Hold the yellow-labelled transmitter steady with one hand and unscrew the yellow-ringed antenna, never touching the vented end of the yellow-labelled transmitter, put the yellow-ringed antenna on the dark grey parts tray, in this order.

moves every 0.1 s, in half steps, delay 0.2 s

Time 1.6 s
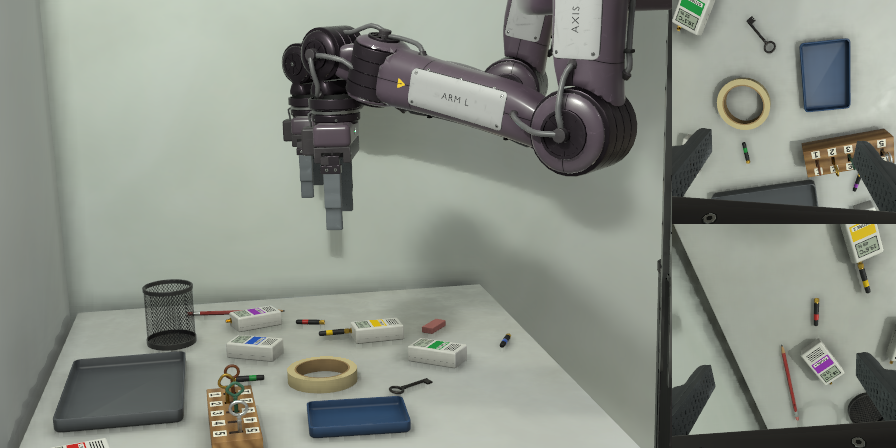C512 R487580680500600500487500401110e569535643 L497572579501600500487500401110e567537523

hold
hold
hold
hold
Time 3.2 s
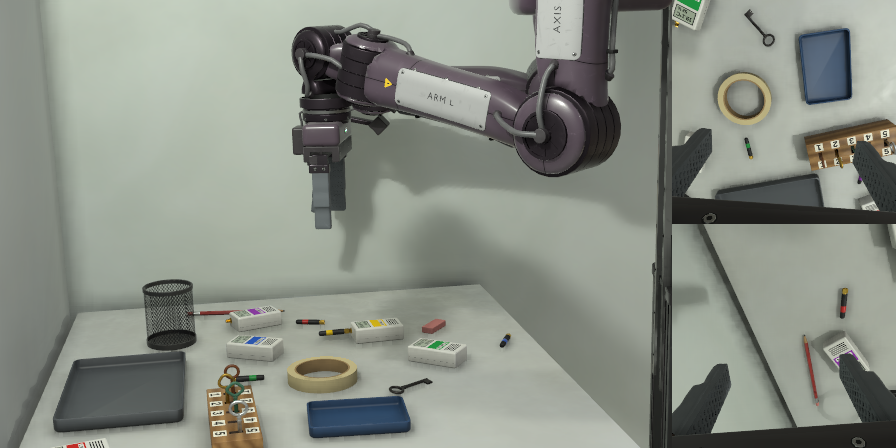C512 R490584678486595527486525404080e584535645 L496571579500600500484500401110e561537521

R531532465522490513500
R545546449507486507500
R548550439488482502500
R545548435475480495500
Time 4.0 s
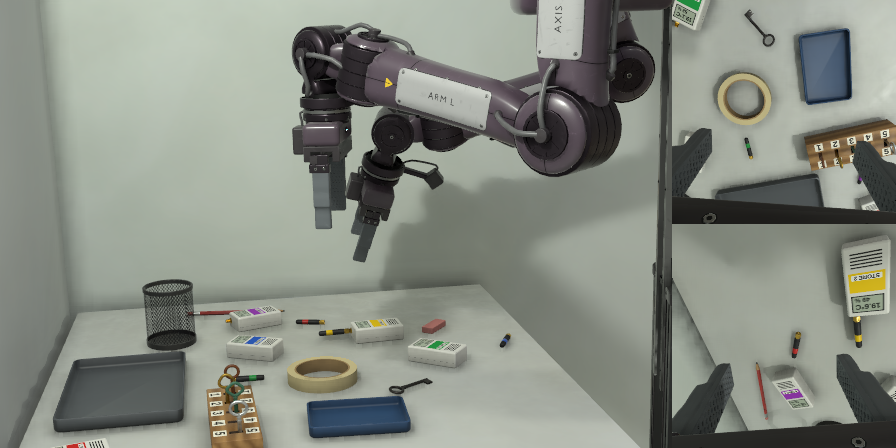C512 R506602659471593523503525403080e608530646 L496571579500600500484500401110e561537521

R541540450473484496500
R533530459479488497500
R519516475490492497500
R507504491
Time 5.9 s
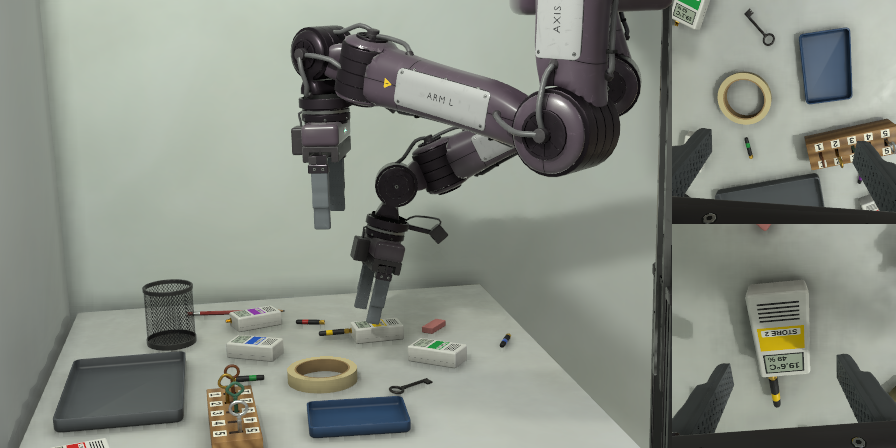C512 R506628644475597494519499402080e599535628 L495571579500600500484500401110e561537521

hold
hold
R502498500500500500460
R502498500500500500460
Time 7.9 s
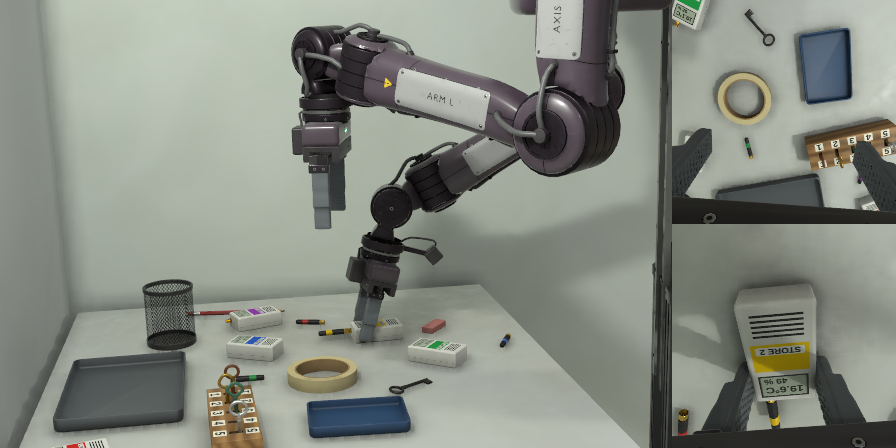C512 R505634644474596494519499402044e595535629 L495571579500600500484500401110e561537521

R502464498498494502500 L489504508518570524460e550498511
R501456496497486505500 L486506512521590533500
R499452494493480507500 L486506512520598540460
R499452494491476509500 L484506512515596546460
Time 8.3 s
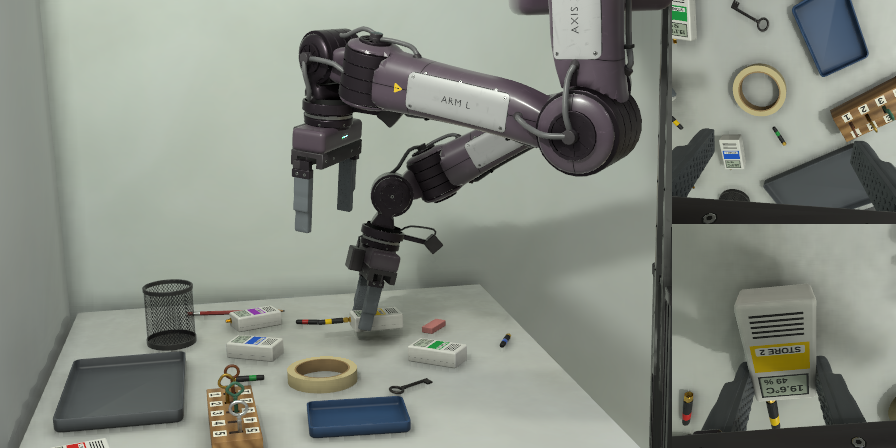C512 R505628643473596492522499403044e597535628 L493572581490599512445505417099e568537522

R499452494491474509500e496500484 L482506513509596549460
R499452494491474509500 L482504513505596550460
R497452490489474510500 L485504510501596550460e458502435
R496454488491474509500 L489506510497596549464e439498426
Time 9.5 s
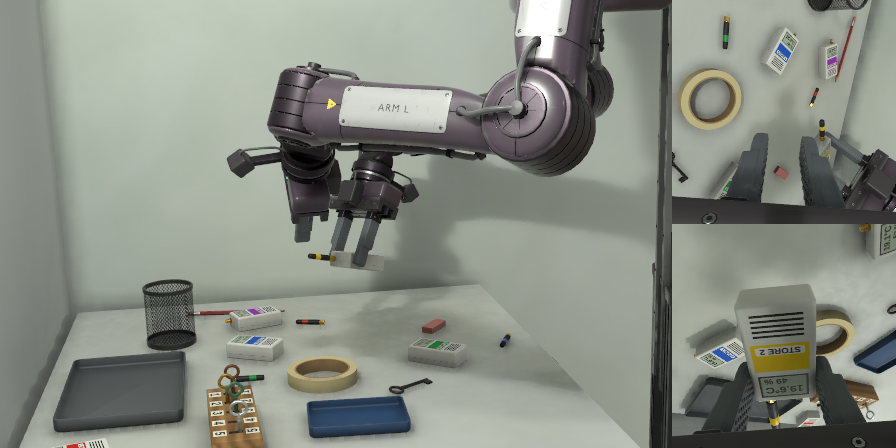C512 R499600633468585457573492432044e588536626 L484577589490575565496435576024e549532495

R480486458489474510500e474500544 L493504509517586564500e448478491
R480486458489476510500e472498542 L493504507520584568500e449478497
R480484458491476509500e469496541 L493504507524580571500
R480484460491474509500e463496538 L493504509528576571500
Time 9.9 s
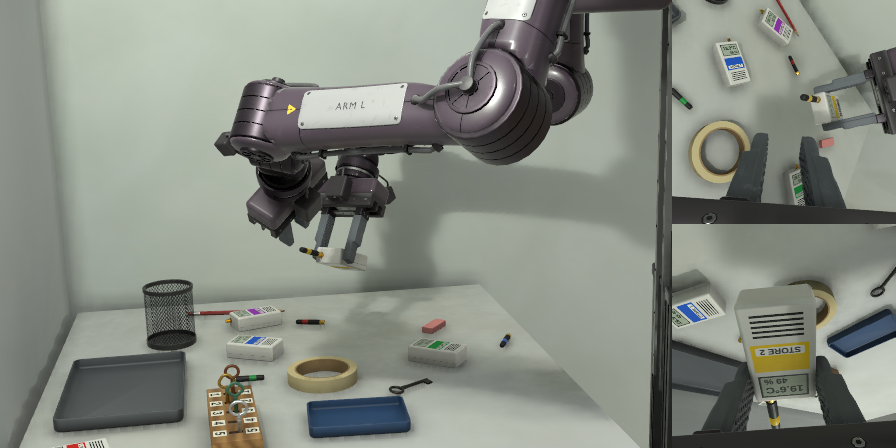C512 R494597624473579445585494448044e583537635 L482578592504566575570444545024e537527492

R482486462491474509500e461494536 L493504509528568569500
R483488468491476509500e460492534 L495502507527558563500e441464498
R488490473493478509500e464490529 L497500505521544550500e440454488
R495492480495482507500e471490524 L496500501515530534500e446450488
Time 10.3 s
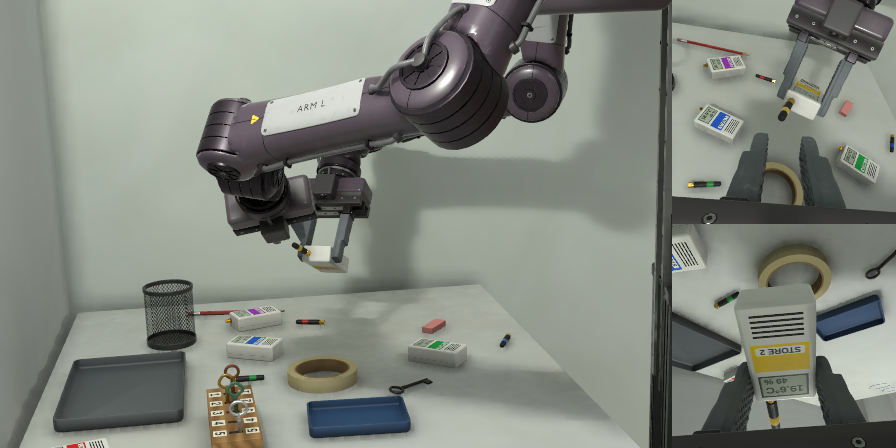C512 R489594615479573435594497466044e576536643 L480579594516554582599487489024e527522493

R501494490496492503500e482494517 L502500500509516519500e465466493
R502496498
hold
L504498499
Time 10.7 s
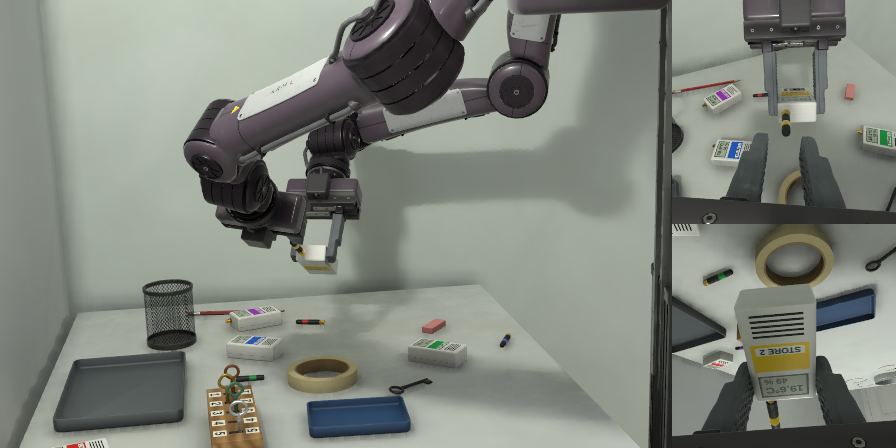C512 R487593612483570431597499476044e571534648 L479580594521550584595511470024e517513490

hold
hold
hold
L504498499
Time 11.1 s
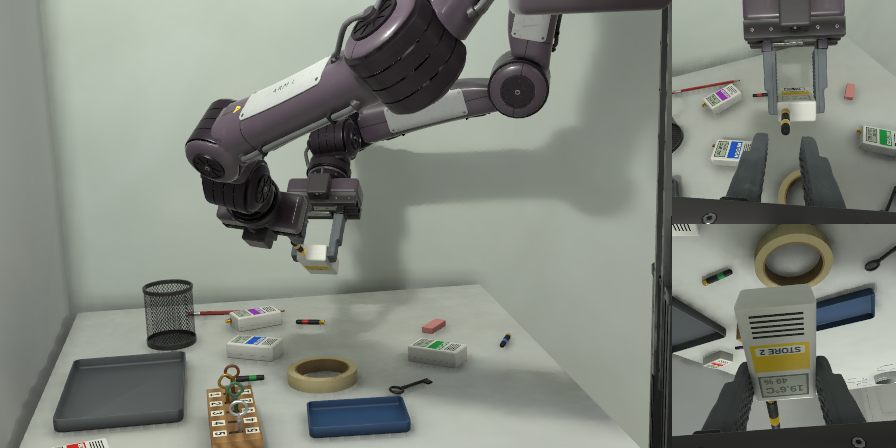C512 R488593612483570431597499476044e571534648 L480580594521550584595511470024e517513490

hold
hold
hold
hold
L506508515e490498514
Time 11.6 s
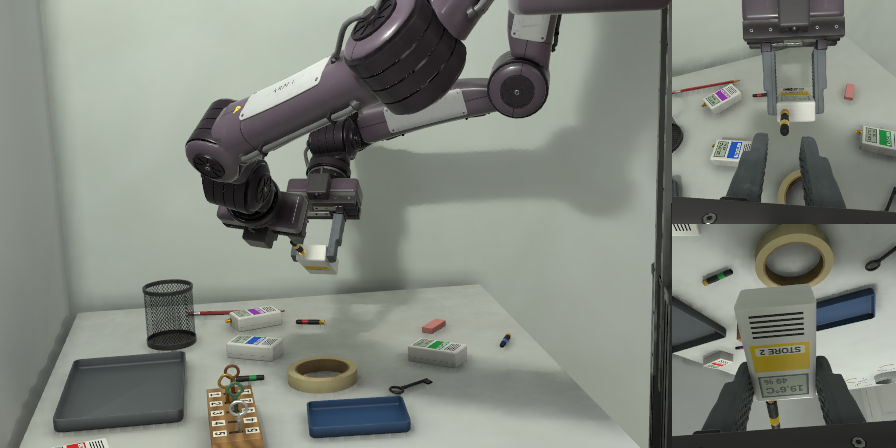C512 R488593612483570431597499476044e571534648 L480580594521550584595511470024e517513489

L510516531e483498523
L511518535502500500500e482498527
L511518533e484498527
L510516527e485498524
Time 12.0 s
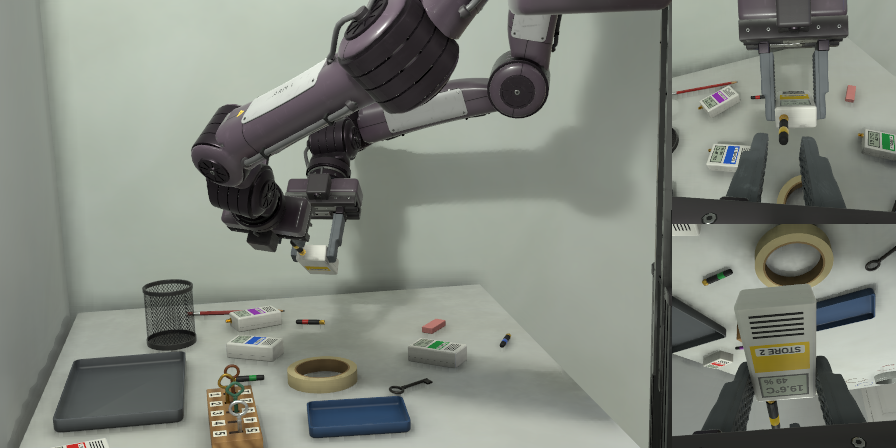C512 R488593612483570431597499476044e571534648 L481582598521550584595511470024e515513492

L506510517
L505504507
hold
hold
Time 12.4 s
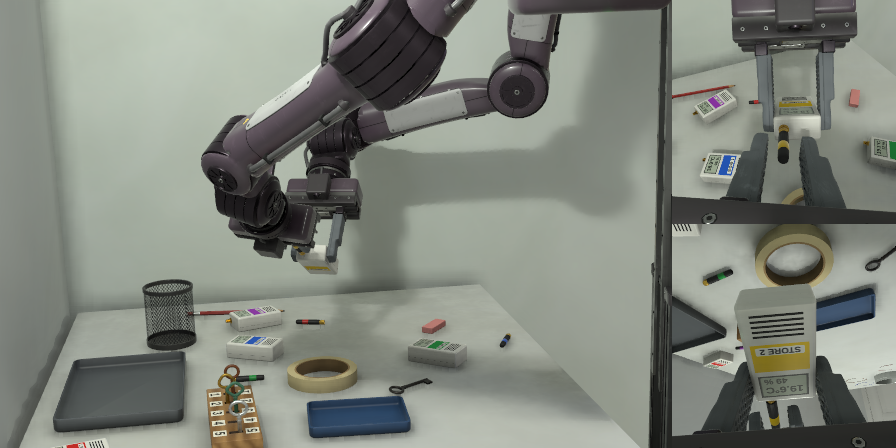C512 R488593612483570431597499476044e571534648 L482585604521549584595511470024e513513496

L502498500500500500476
hold
hold
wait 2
L502498498
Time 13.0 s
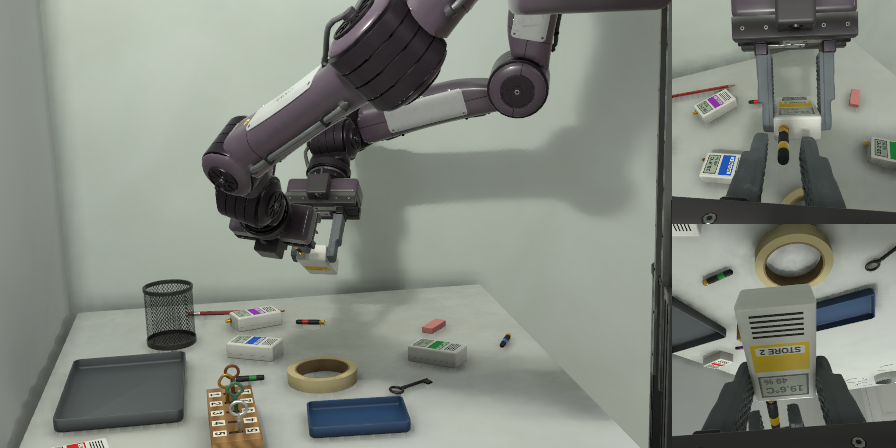C512 R488593612483570431597499476044e571534648 L482586604521549584595510470023e513513496

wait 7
L502498498
hold
hold
L502498498490478461500e494498503
L502498498481454422500
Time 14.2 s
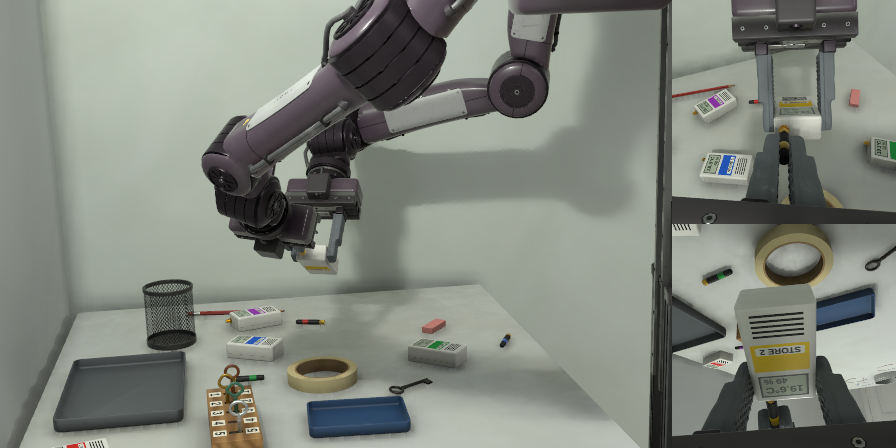C512 R488593612483570431597499476044e571534648 L482586604521549584595510470007e513513496

L502498498477446408500
L504498497477446408500
L504498497477446408500
L504498497477446408500
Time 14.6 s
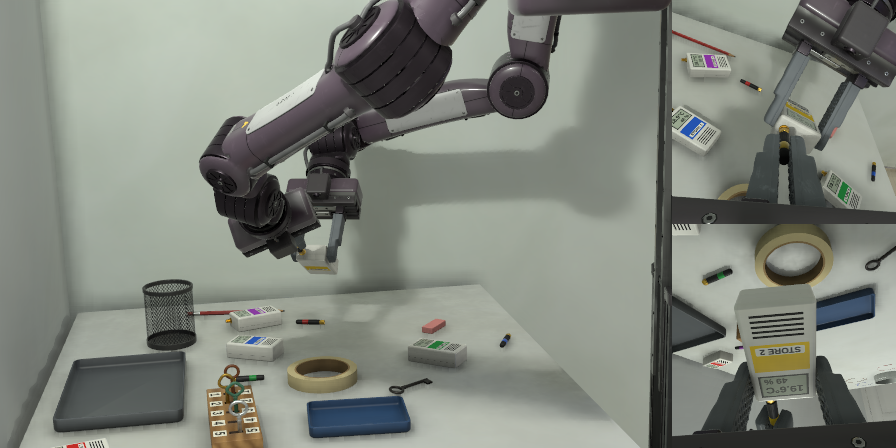C512 R488593612483570431597499476044e571534648 L482586604521550584589456504007e514515497

L504498497477446406500
L504498499477446408500
L504498499477446408500
L504498497477446408500
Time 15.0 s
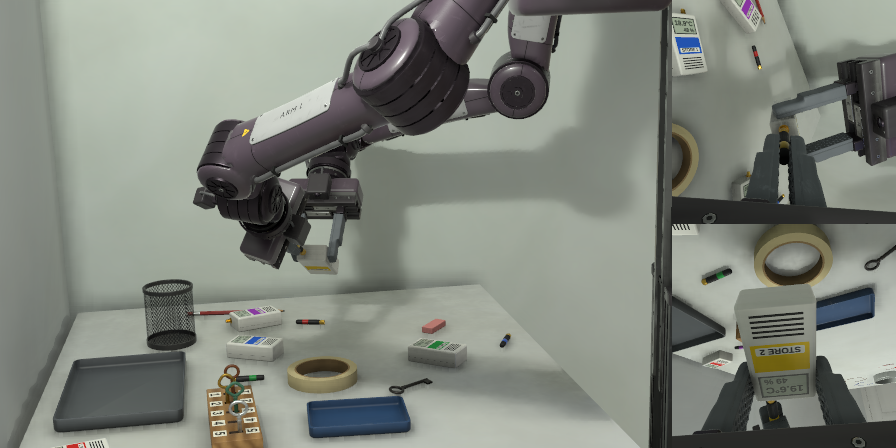C512 R488593612483570431597499476044e571534648 L482586603521550584531415543007e519519499

L504498497479446408500
L504498497479446408500
L504496499477448406500
L502496500477448406500
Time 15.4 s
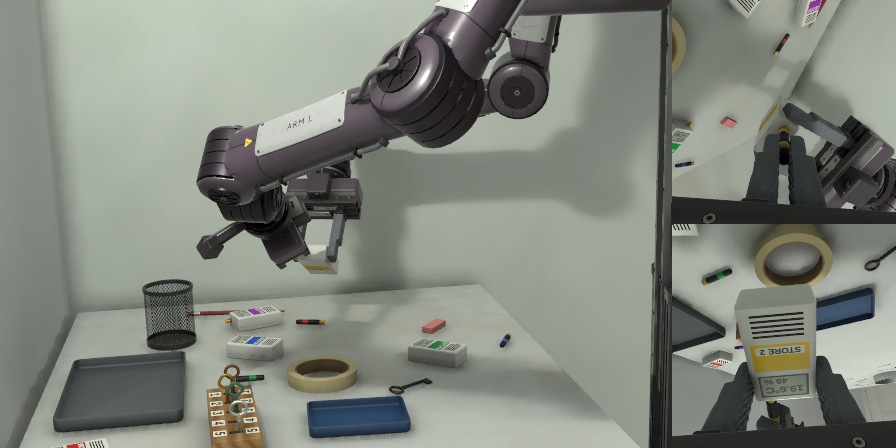C512 R488593612483570431597499476044e571534648 L482586603521550584452431553007e523523503

L504496499479446408500e512512531
R502500500 L504498497479446408500
L504498497479446408500
L502496500479446408500
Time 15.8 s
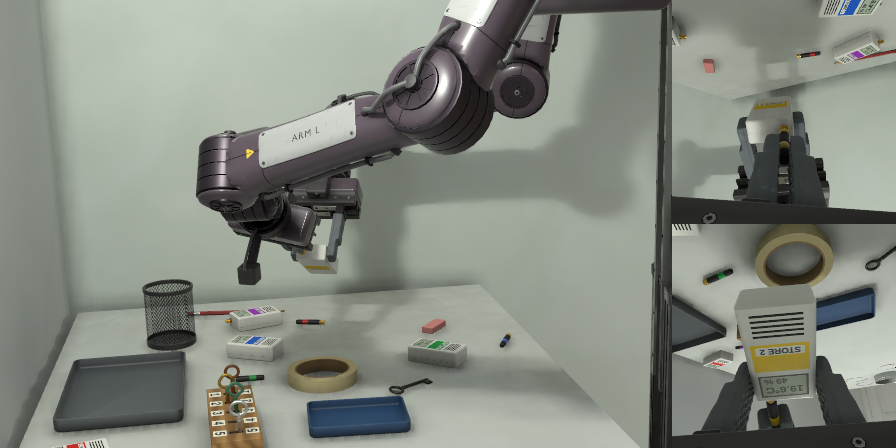C512 R488593612483570431597499476044e571534648 L482586603521550584405492529007e526526508

L502496498479446408500
L502496498479446408500
L502496498479446408500
L501494496477446408500e499502510
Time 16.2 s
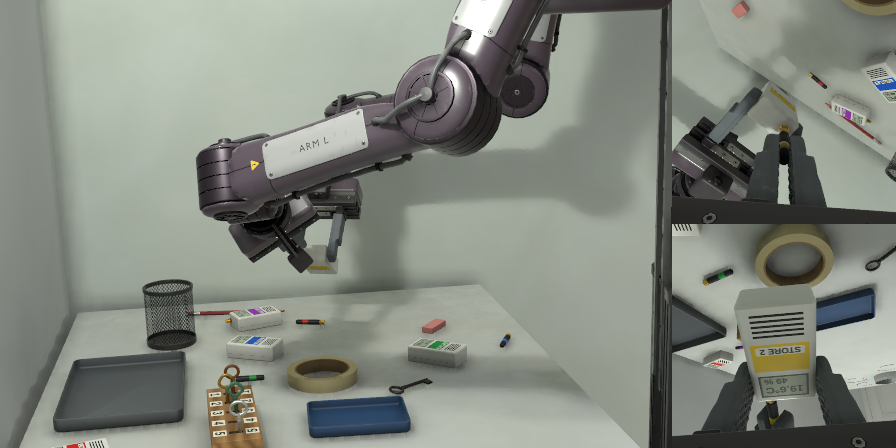C512 R488593612483570431597499476044e571534648 L482586603522550584420559486007e529528512

L501494496477444408500e493498497
L501494494479444408500
L499494492479446408500e494496501
L499494492479446408500e491496495
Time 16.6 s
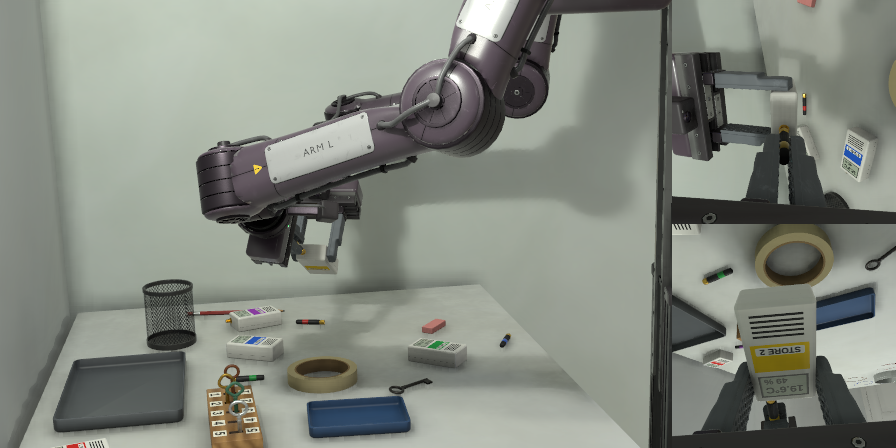C512 R488593612483570430597499476044e571534648 L482585603522550584489586451007e530529514

L499494492477446408500e493498497
L499494492480448414500e493496495
L501494492488468447500e493494493
L501494492495490482500e491496495
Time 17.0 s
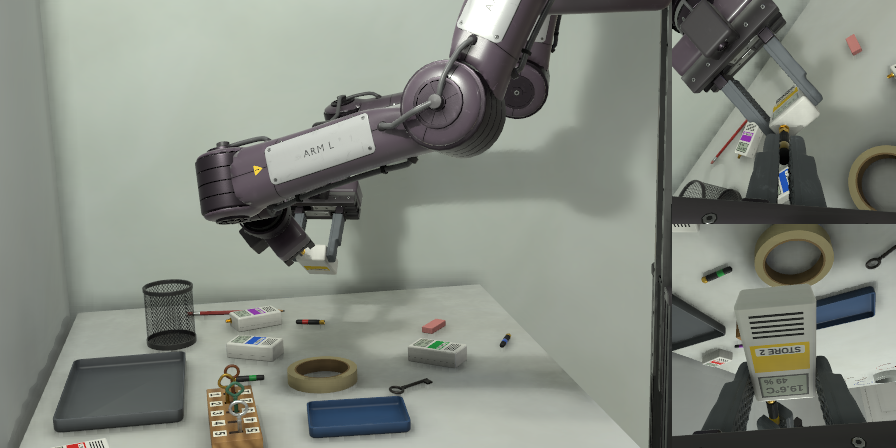C512 R487593611483570430597500476044e571534648 L482585603522550584564558449007e531530514

hold
hold
L502498500500500500500
hold
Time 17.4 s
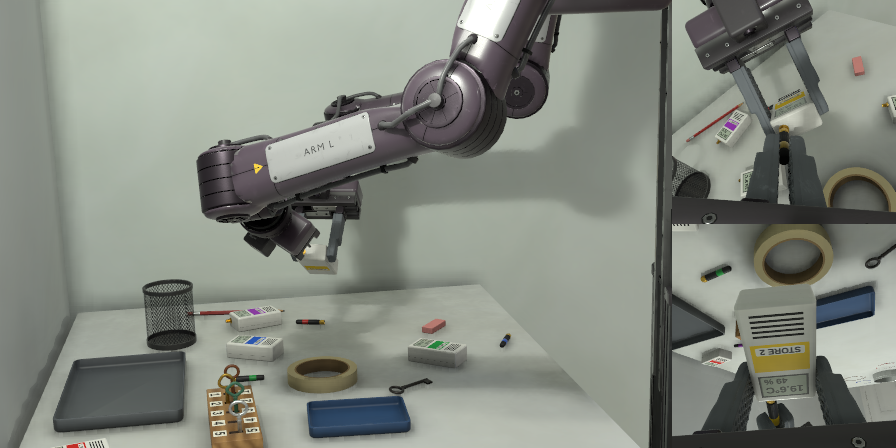C512 R488593611483569430597500476044e571534648 L482585603521550584577545454007e531529513

hold
hold
L502498498500500500500
hold
hold
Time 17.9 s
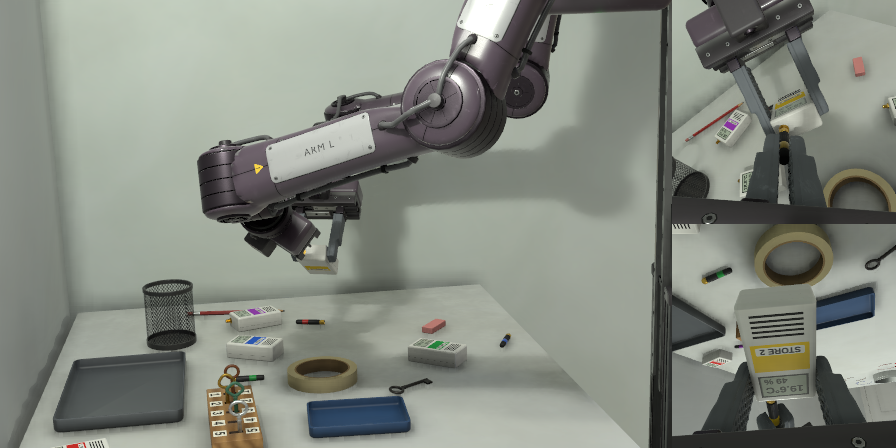C512 R488593612483570430597499476044e571534648 L482585603521550584577544454007e531529514

hold
L502498498500500502510
hold
hold
hold
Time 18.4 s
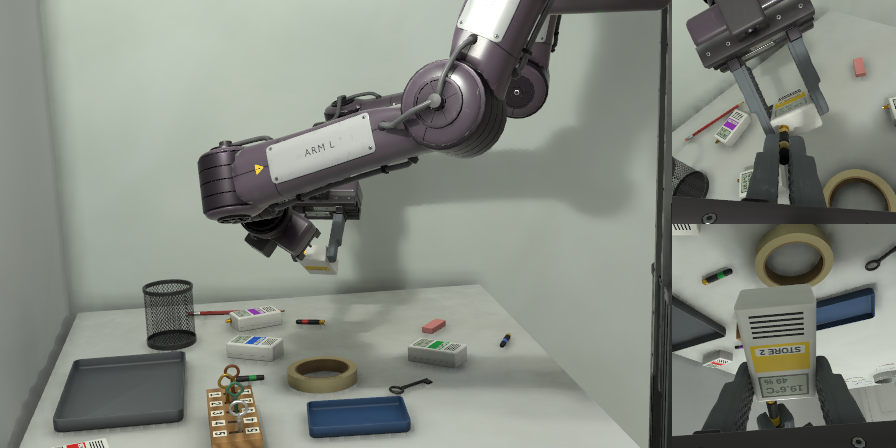C512 R488593612483570430597499476044e571534648 L482585604521550584578544454007e531530514

hold
hold
hold
L502496498508516525500
L501494494517540564500
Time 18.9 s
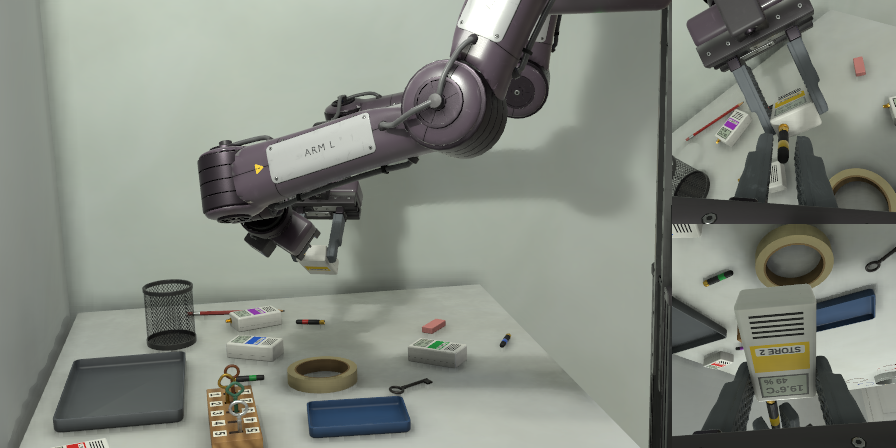C512 R488593612483570431597499475044e571534648 L482585603521550584577544454017e531530514

L499496492522552586500
L501498496523554592500
L504500499523554594500
L502500502523556594500
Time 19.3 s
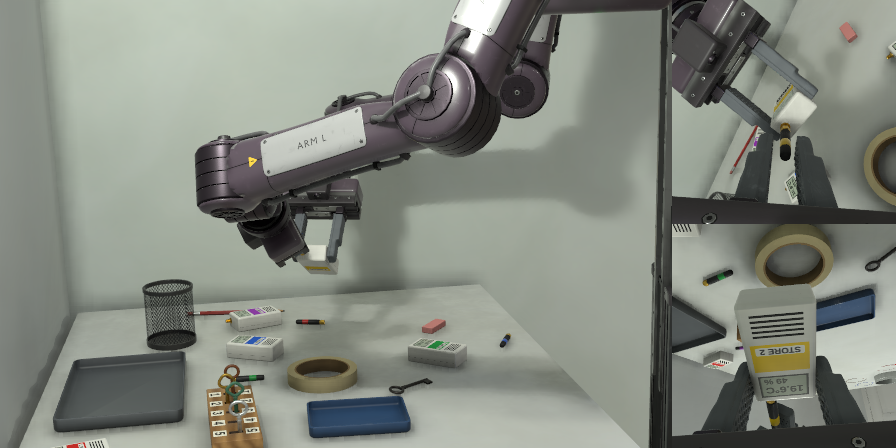C512 R488593612483570431597499476044e571534648 L482585602522550584532578446017e529528511

L502500500523556592500
L502500500523554592500
L502500500523554592500
L504498499523554592500
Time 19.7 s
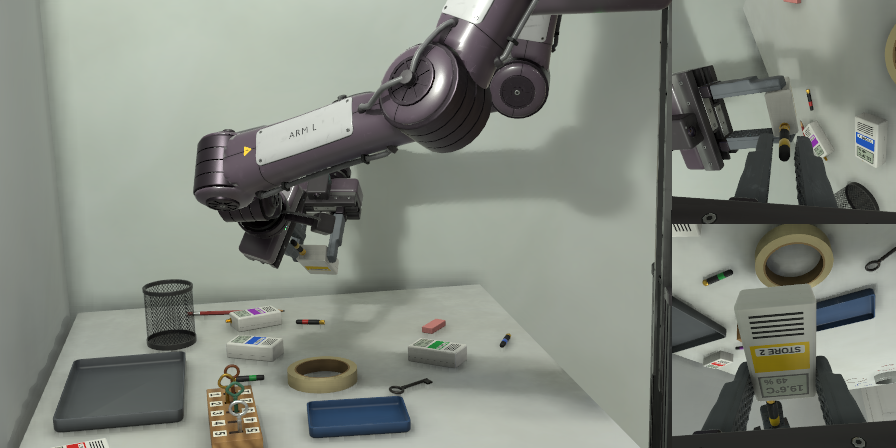C512 R488593612483570431597499476044e571534648 L482585603522550584452580465017e525526507

L504498501523554592500
L502500502523554592500
L502500500523554592500
L502498498523554592500
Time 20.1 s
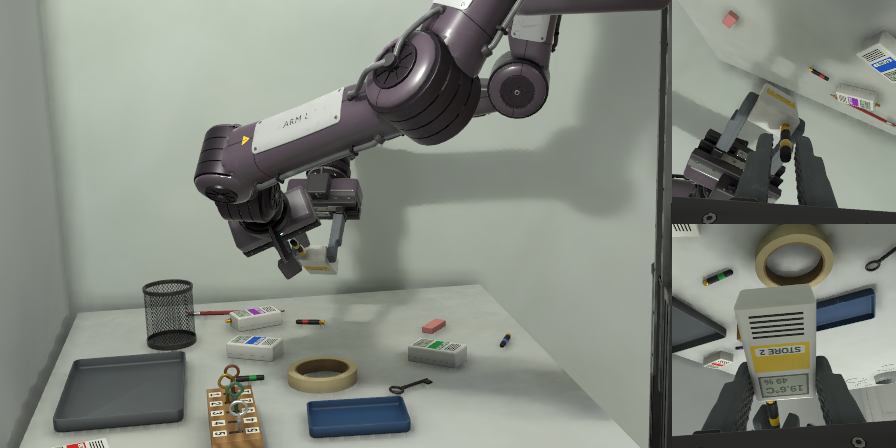C512 R488593612483570431597499476044e571534648 L482585603522550584405530507017e522523503

L502498500523554592500
L502498500523554594500
L502498500523554594500
L502498498523554592500
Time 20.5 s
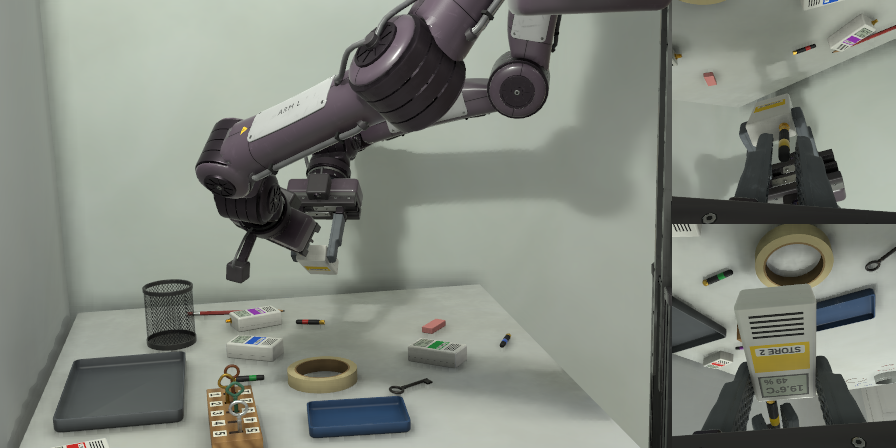C512 R488593612483570431597499476044e571534648 L482586603522550584420460545017e518518499

L502498498523556592500
L502498500523554592500
L502498500523554592500
L504500497523554592500
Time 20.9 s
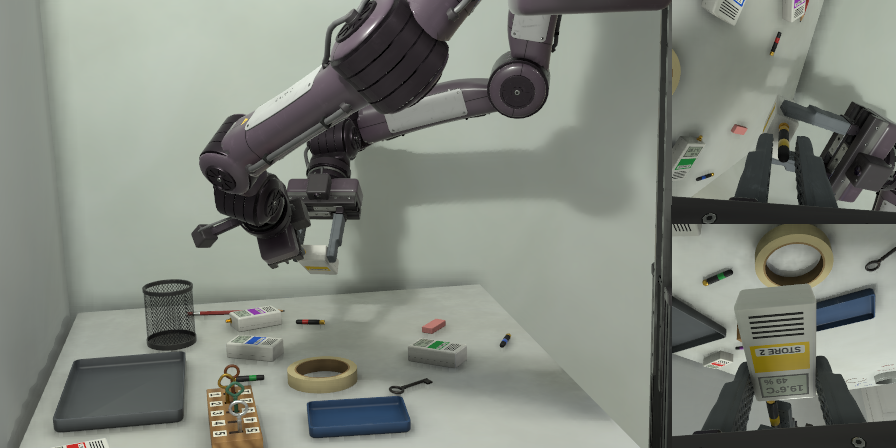C512 R488593612483570431597499476044e571534648 L482585603522550584489416553017e513514496

L502498498523554592500
L502498500523554592500
L502498500523556594500
L504500499523556592500
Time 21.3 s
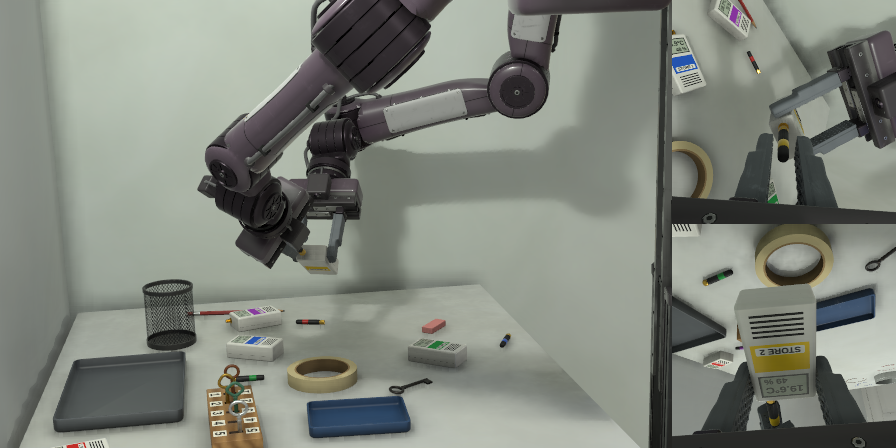C512 R488593612483570431597499476044e571534648 L482585603521550584564428527017e509508495

L502498500525554591500
L502498500525554591500
L502498498517540566500
L502498498506516529500
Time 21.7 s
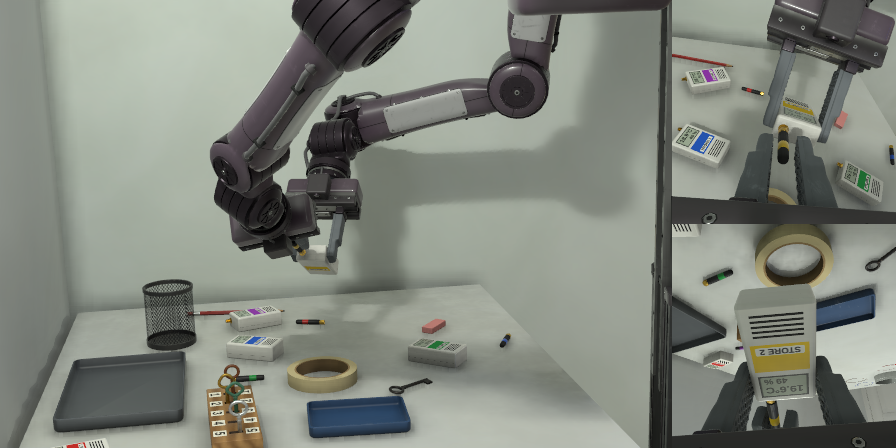C512 R488593612483570431597499476044e571534648 L482586603521549584598488482017e505503495

hold
L504498499500500500483
hold
hold
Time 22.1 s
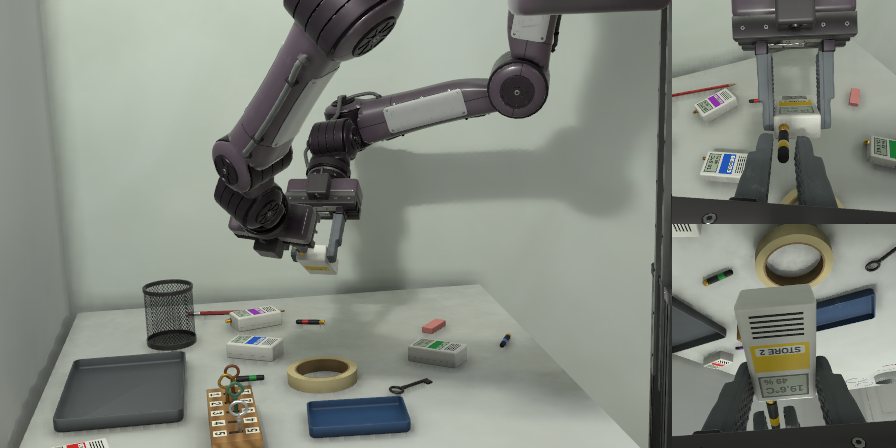C512 R488593612483570431597499476044e571534648 L482585603521550584595510470017e503500495

hold
hold
hold
hold
L502500500495486477500
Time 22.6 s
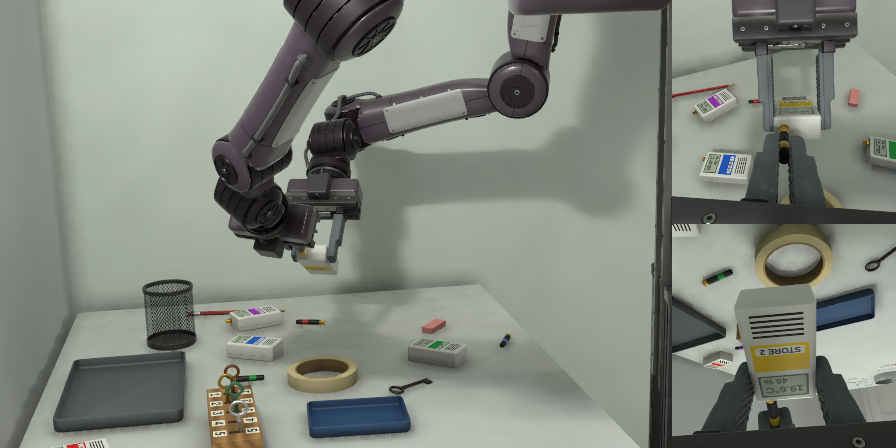C512 R488593612483570431597499476044e571534648 L482585603521550584595510470007e503500495

L502500500485464437500
L502500498478450414500
L504498497477446408500
L504500499477446408500
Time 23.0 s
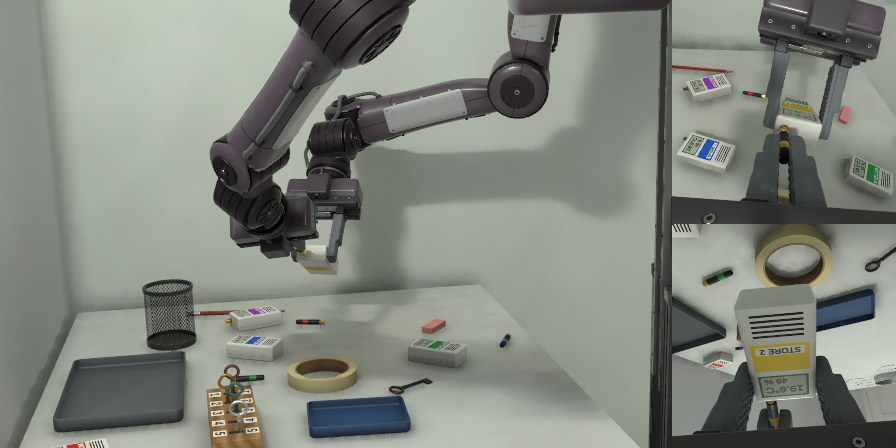C512 R488593612483570431597499476044e571534648 L482585603522549584597478488007e504502495

L504500499477446408500
L504498499477446408500
L504498499477446408500
L504498499477446408500
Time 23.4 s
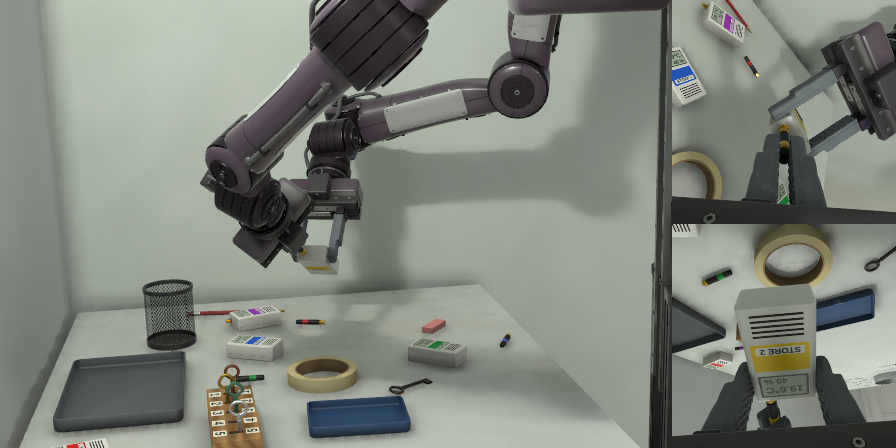C512 R488593612483570431597499476044e571534648 L482585603521550584556423531007e509508495

L504498499477446408500
L504498501477448408500
L504498501479448408500
L504498499479446408500
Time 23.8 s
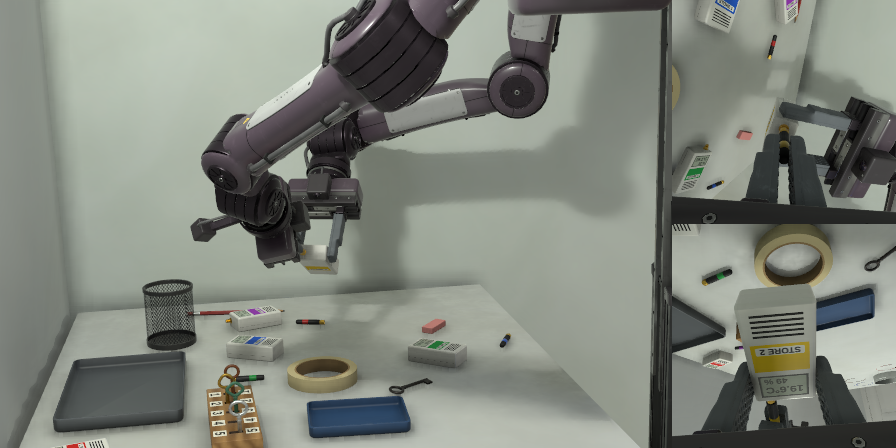C512 R488593612483570431597499476044e571534648 L482586603521551584478419554007e513513496

L504498499477446408500
L504498499479446408500
L504498501479446408500
L504496501479446408500
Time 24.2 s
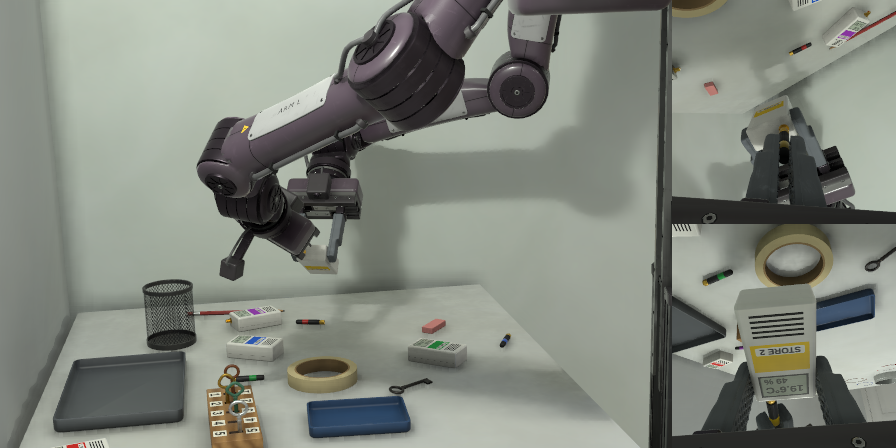C512 R488593612483570431597499476044e571534648 L482586603521551584415468541007e518518498

L502496502479446408500
L502498502479446408500
L502498500479446408500
L502496500479446408500
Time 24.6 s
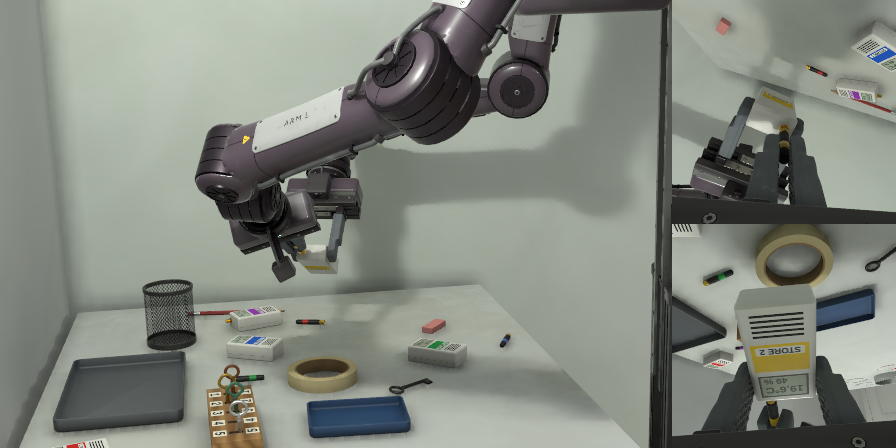C512 R488593612483570431597500476044e571534648 L482586603522550584407538501007e522522502

L502496498479446408500
L502496498479446408500
L501496496477444408500
L501494496477444408500
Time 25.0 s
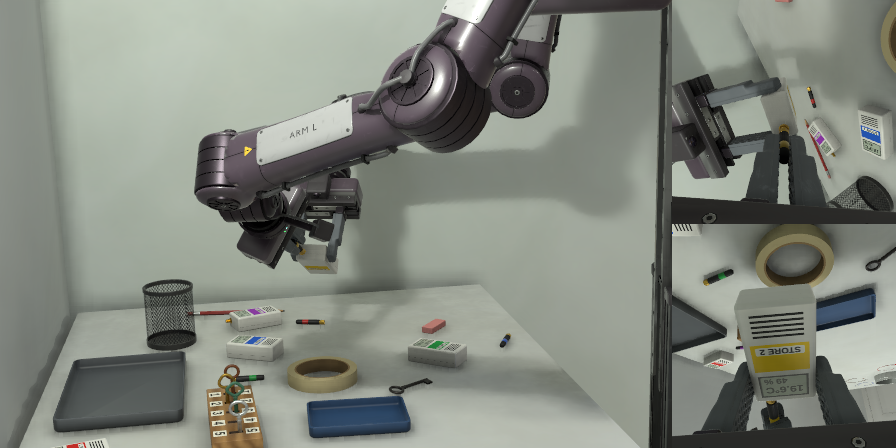C512 R488593612483570431597499476044e571534648 L482585603522550584461583461007e525526506

L499496496479446408500
L499496494479446408500
L499494494477444408500
L499496494484458434500
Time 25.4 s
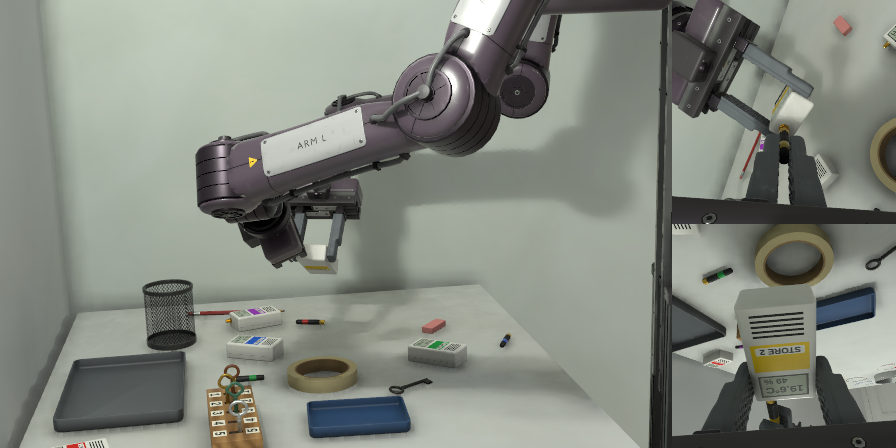C512 R488593612483570431597499476044e571534648 L482585603522550584541574446007e529528511

L501496494494482471500
hold
hold
L502498498500500500500
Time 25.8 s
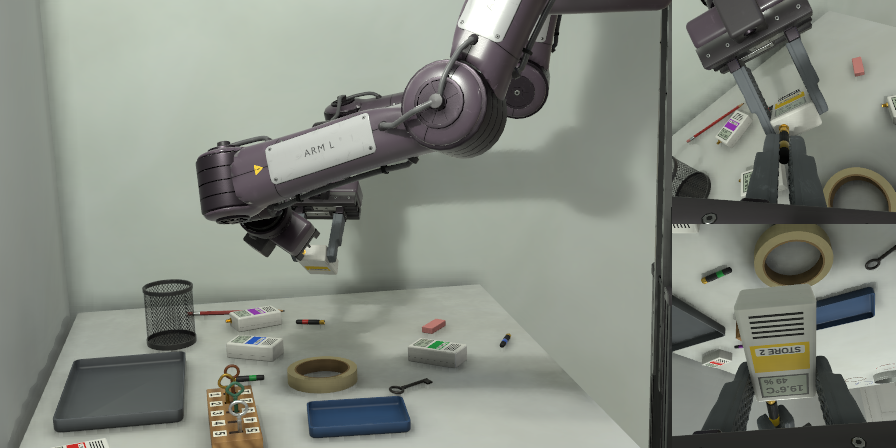C512 R488593611483570430597499476044e571534648 L482585603522550584577544454007e531530514

hold
hold
hold
hold
L502498498500500500500
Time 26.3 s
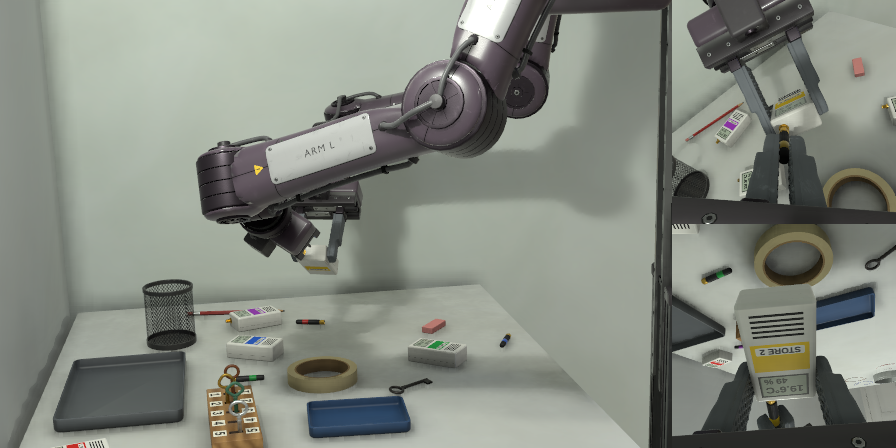C512 R488593612483570430597499476044e571534648 L482585603521550584577544454007e531530514

hold
hold
L502498498
L502498498500500502510
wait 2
R502498500500500500500
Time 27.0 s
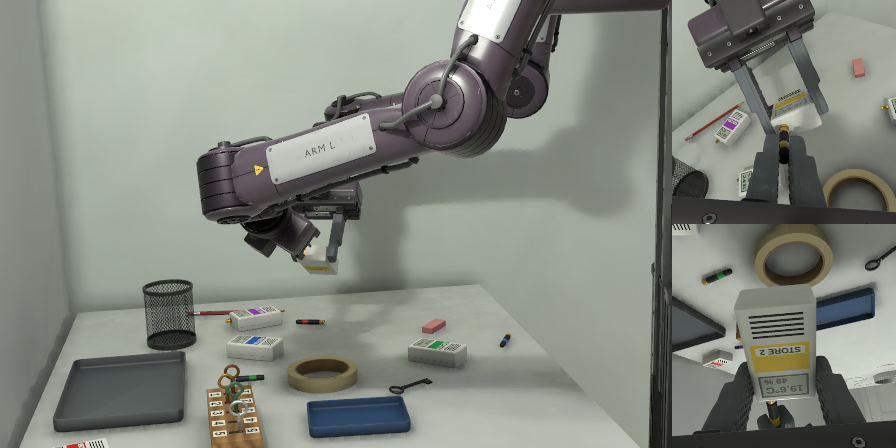C512 R488593612483570431597499476044e571534648 L482585603521550584578543455007e531530514

hold
hold
hold
hold
L504498497504510514500
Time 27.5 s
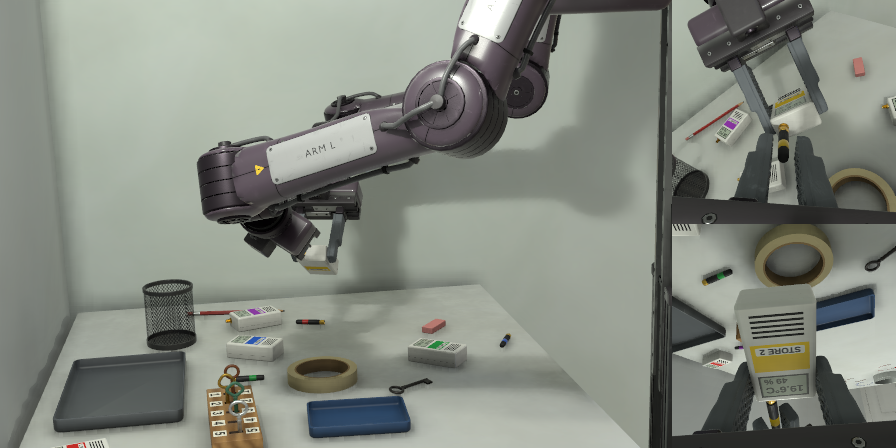C512 R488593612483570431597499476044e571534648 L482585603521550584578544455017e531530514

L502496498513530549500
L499496496521548580500
L499498496523554592500
L502498500523554592500
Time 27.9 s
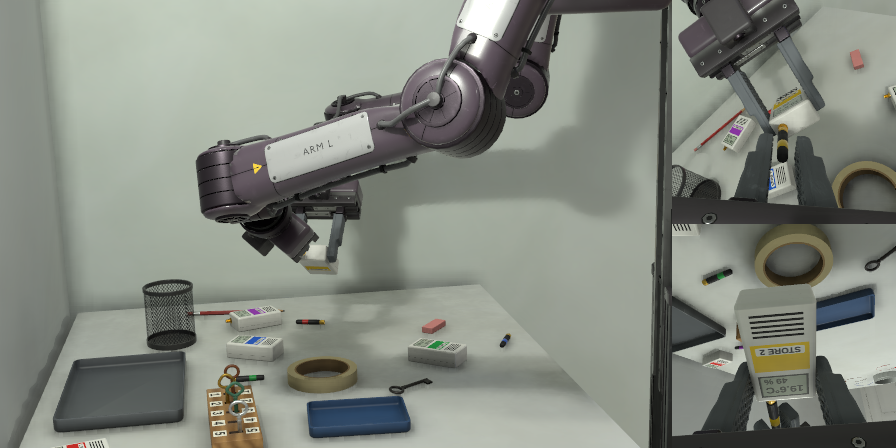C512 R488593612483570430597499476044e571534648 L482585603522550584564558449017e530529513

R502498500 L504498501523554592500
L502500500523554594500
L502500500523554592500
L502500500523556592500
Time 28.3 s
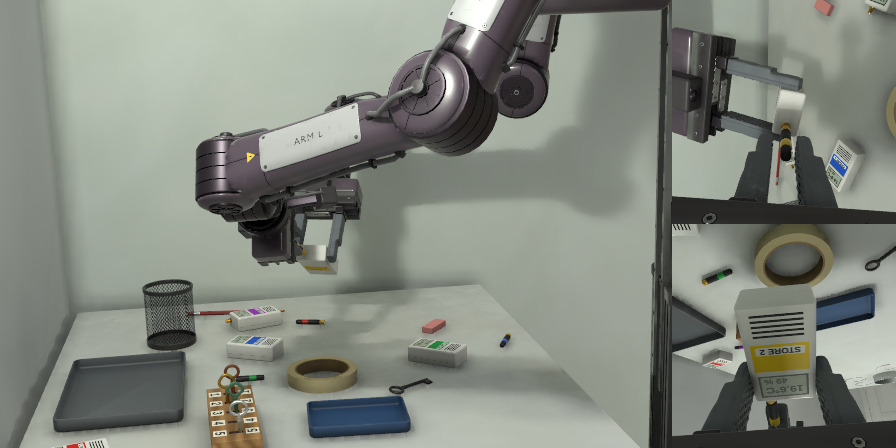C512 R488593612483570430597499476044e571534648 L482585603522550584489587452017e527527508

L504500501523556592500
L502500500523554592500
L502498502523554592500
L502498500523554594500
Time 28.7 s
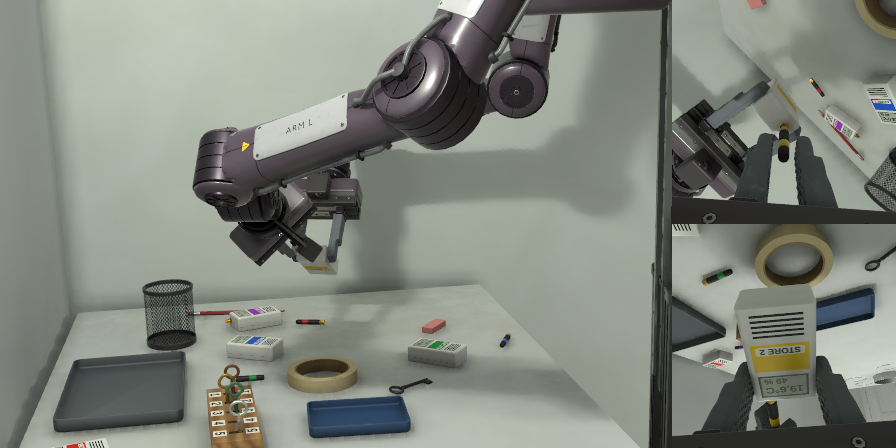C512 R488593612483570430597499476044e571534648 L482585603522550584421559486017e523524504

L504498499523554592500
L502498500523554592500
L502498500523554592500
L502500498523554592500
